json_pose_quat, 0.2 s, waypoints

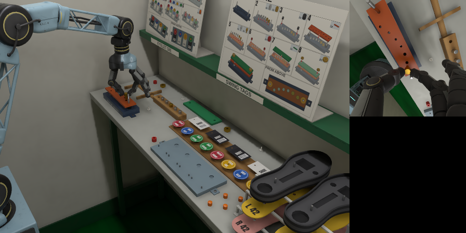R 693 229 103, 1 0 -100, 84 -55 1, 12, tips 0 -19 176, 30 94 176, 0 16 178, -30 94 176. Base. Camera 68 -1015 783, 50 70 -51, 81 -58 -1
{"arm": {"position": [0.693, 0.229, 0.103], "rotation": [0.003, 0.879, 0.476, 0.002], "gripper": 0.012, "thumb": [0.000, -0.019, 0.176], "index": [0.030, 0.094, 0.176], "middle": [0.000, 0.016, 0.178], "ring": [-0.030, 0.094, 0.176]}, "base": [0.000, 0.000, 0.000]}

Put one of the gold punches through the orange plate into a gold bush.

{"arm": {"position": [0.694, 0.229, 0.099], "rotation": [0.002, 0.879, 0.476, -0.002], "gripper": 0.000, "thumb": [0.000, -0.014, 0.173], "middle": [0.000, 0.008, 0.175], "ring": [-0.030, 0.094, 0.177]}}
